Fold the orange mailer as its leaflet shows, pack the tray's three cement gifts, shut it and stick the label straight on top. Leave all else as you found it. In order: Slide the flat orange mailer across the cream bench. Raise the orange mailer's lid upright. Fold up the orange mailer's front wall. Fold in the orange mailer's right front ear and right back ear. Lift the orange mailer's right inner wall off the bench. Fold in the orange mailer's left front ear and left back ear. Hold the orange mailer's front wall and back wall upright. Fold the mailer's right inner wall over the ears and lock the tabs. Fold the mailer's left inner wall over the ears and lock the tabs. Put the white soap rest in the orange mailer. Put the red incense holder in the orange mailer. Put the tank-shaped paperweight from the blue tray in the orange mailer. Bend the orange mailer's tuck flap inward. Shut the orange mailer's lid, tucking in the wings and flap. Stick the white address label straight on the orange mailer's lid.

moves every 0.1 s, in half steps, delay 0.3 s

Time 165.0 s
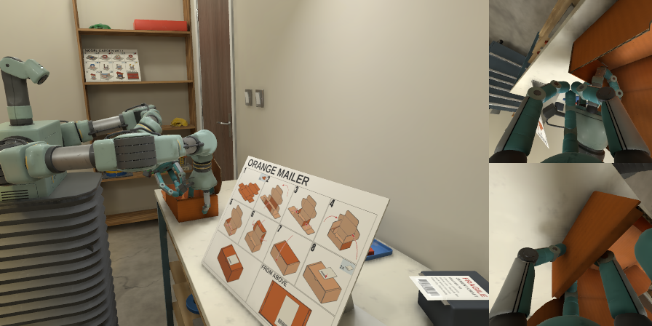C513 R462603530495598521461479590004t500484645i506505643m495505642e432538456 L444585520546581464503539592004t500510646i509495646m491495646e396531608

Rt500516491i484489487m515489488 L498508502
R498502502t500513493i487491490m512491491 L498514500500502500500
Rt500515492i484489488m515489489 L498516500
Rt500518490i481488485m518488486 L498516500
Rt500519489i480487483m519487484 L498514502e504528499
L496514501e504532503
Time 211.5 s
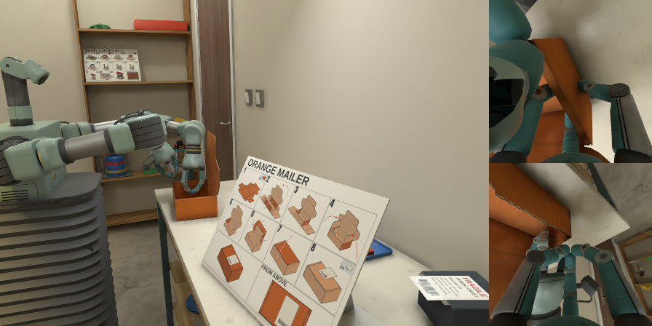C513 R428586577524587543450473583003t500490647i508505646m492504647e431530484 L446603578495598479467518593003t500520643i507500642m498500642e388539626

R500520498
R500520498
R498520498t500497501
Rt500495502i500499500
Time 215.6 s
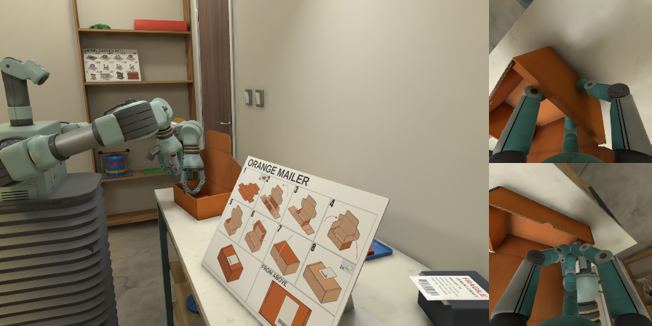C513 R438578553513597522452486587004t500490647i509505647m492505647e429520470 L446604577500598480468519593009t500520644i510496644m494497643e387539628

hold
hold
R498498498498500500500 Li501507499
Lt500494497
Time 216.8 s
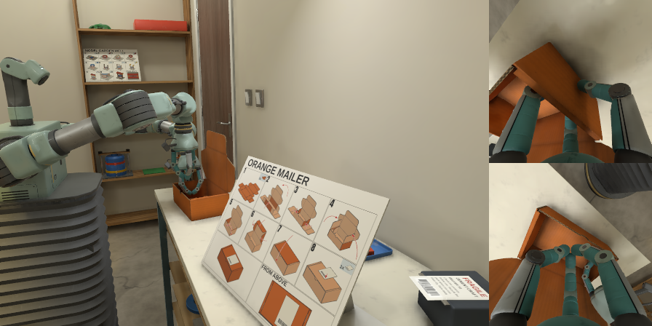C513 R447577542500600500452500588003t500490647i509505647m492505647e427515474 L446604577510598482469520593009t500521643i510498643m494497643e384539631

Lt500492496
hold
Li498504498m500502500
Lt500497498i505500500m493498501
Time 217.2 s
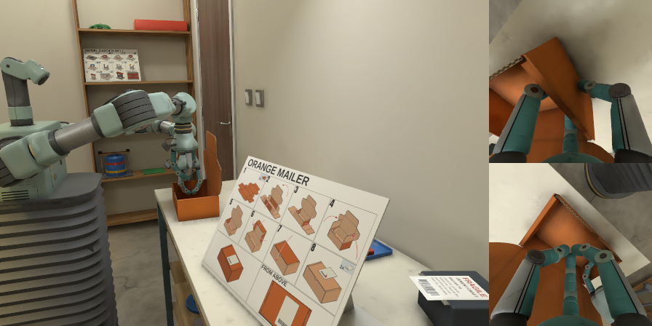C513 R447577542500600500452500588003t500490647i509505647m492505647e427515474 L445604577510598482469520593010t500520643i512500643m494497643e384539631

Lt500505501i515493502m479490503
Lt500509502i519491503m474487503
Lt500512503i516487503m478488502
Lt500508503i504490502m493495501
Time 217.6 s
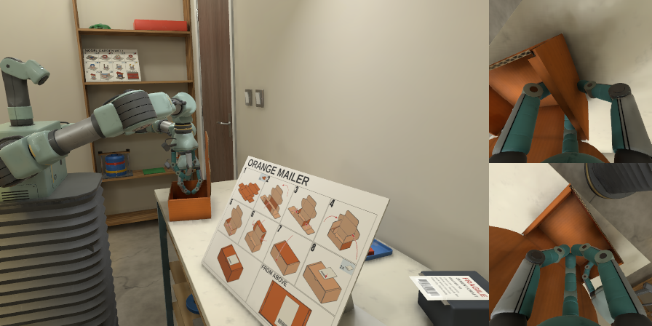C513 R447577542500600500452500588003t500490647i509505647m492505647e427515474 L445604577510598482470520593013t500520642i515499643m492495643e384539631

Lt500502502i498493501m501499501
Lt500500501
hold
Lm501501500
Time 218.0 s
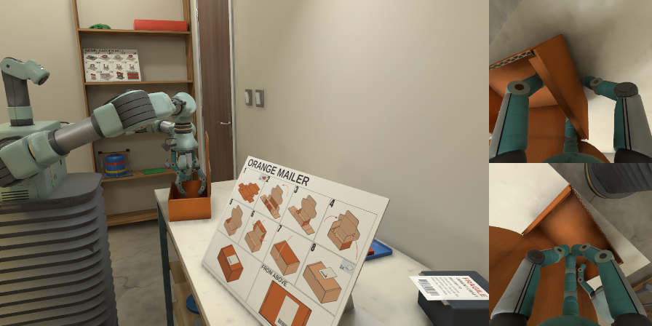C513 R447577542500600500452500588003t500490647i509505647m492505647e427515474 L445604577510598482470520593050t500532646i530487646m470483646e384539631

L496496499
L494494501
L494492501
L494488501502502500500
L494482501512506502500
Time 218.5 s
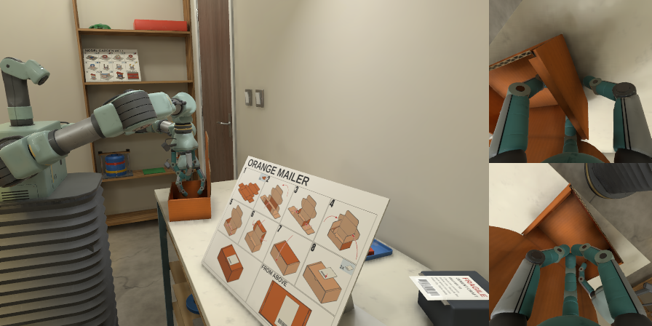C513 R447577542500600500452500588003t500490647i509505647m492505647e427515474 L445603577510598482470520593046t500531646i527485646m473484647e384539631

L492472501520508503500
L492456501528510505500
L492442501528510505500
L496430501520508503500
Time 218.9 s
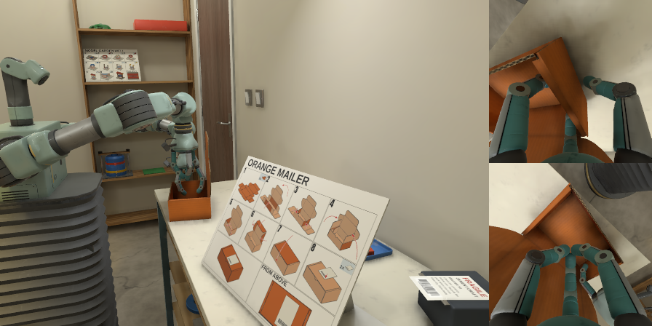C513 R447577542500600500452500588003t500490647i509505647m492505647e427515474 L444602578509599485471517594046t500531646i527485646m473484647e384537631

L493422503
L484414511
L472414523500504500500
L451420546500516500500
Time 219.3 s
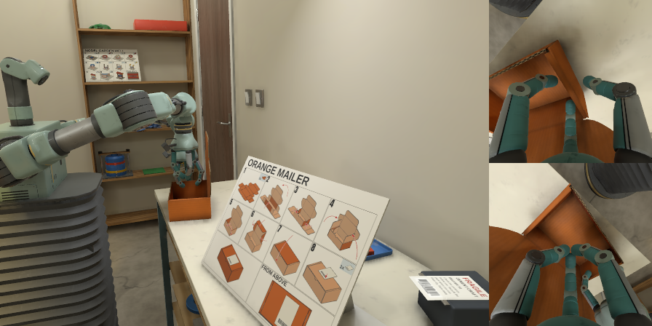C513 R447577542500600500452500588003t500490647i509505647m492505647e427515474 L443593579506600499476503597046t500531646i527485646m473484647e386527625

L435434568502532502500
L422450588501552504500
L415464601503566507500
L410472608503574507500
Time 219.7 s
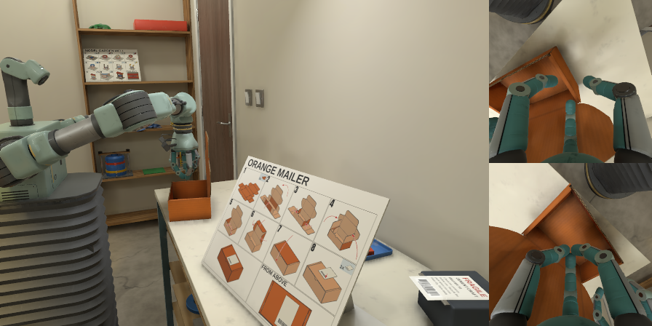C513 R447577542500600500452500588003t500490647i509505647m492505647e428515474 L438579584506600499481502598046t500531646i527485646m473484647e381519628

L412476607503574507500
L425478591503564505500
L441482569501550504500
L465488539502530502500
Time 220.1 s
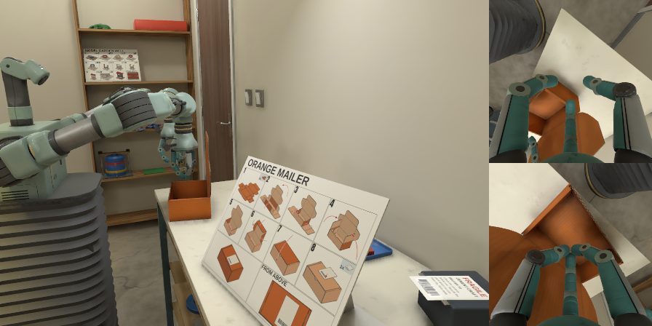C513 R447577542500600500452500588003t500490647i509505647m492505647e428515474 L425573601503600499518501598046t500531646i527485646m473484647e367514640

hold
hold
hold
hold
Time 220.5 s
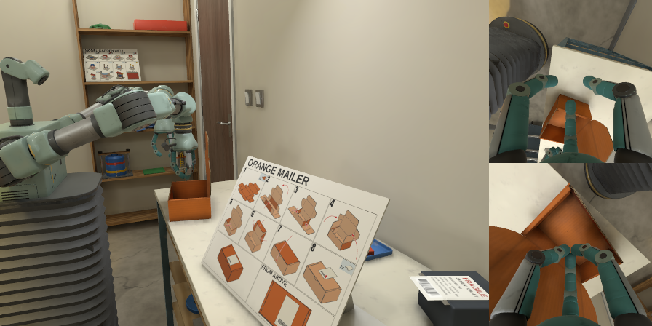C513 R447577543500600500452500588003t500490647i509505647m492505647e428515474 L415571612501600499544501590046t500531646i527485646m473484647e355513648

hold
hold
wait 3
R477502494501500494500
R453506490502500488500
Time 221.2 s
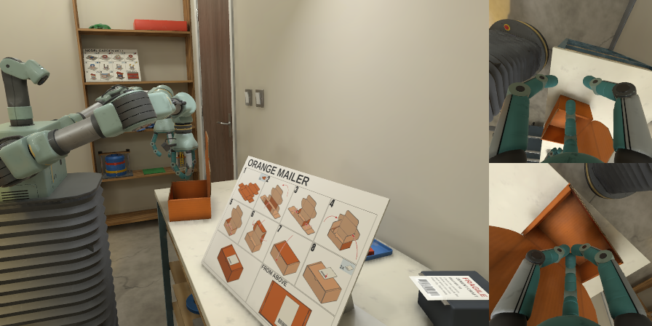C513 R447577542500600500452500588003t500490647i509505647m492505647e428515474 L415571612500600499544500590046t500531646i527485646m473484647e354513648

R422514484503500480500 L498496498
R400518481504500474500
R390524479505500472500
R394528480505500472500
R417544475504500474500
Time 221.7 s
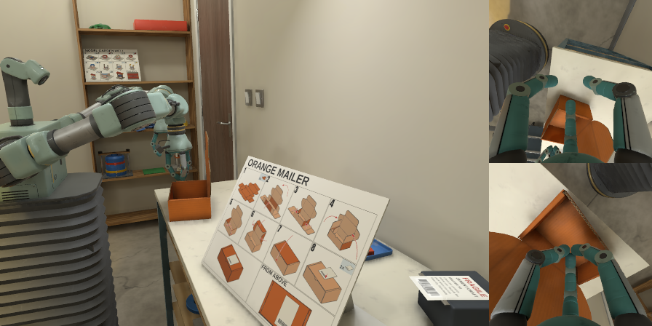C513 R441578541506600500452502588003t500490647i509505647m492505647e427515471 L415571612500600499544501590046t500531646i527485646m473484647e354513648

R442560474506500477500
R467576470506500479500
R481582468503500480500e515538507
R491584468503500480500e515540509
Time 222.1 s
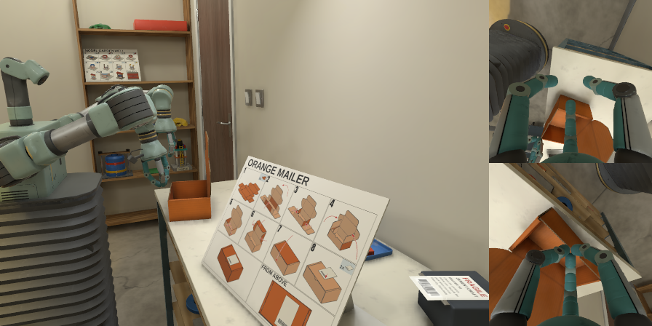C513 R425583538522597503453508588003t500490647i509505647m492505647e427514469 L415570612500600499544500590046t500531646i527485646m473484647e354513648

R497578471503500482500e512540512
R508560479502500486500
R520540487
R533520496
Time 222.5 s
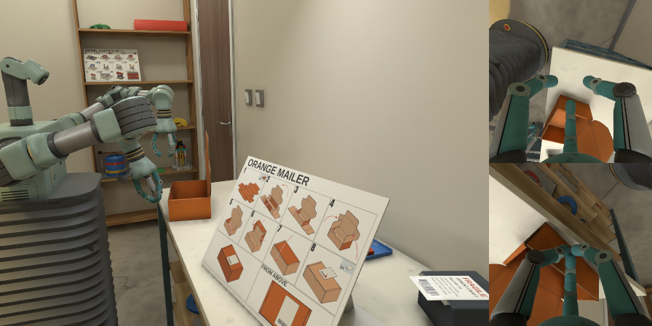C513 R421596534534594505454512588003t500490647i509505647m492505647e429519470 L415571612500600499544500590046t500531646i527485646m473484647e354513648

R539508499500500498500
R541500499
R541498497
R541496497
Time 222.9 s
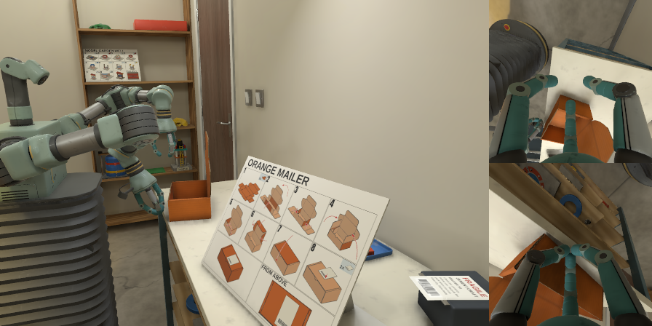C513 R424605531540592506455514588003t500490647i509505647m492505647e431524470 L415571612500600499544500590046t500531646i527485646m473484647e354513648

R539496497
R527492495500500502500
R508488491499500504500m499500500
R482480485498500510500
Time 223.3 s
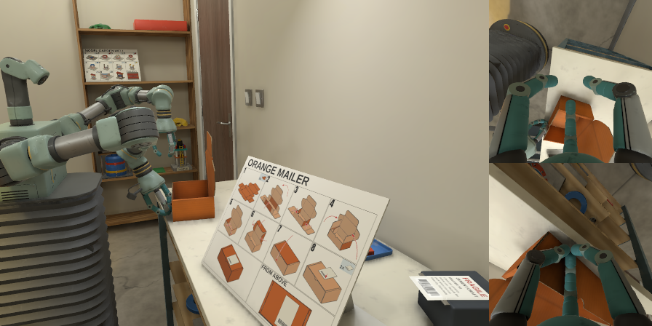C513 R431605531540591506455514588003t500490647i509505647m492505647e431525467 L415571612500600499544500590046t500531646i527485646m473484647e354513648

R461472479497498516500
R460456473495498528500
R469446470493496537500e486470455
R480444472493496539500e487476457
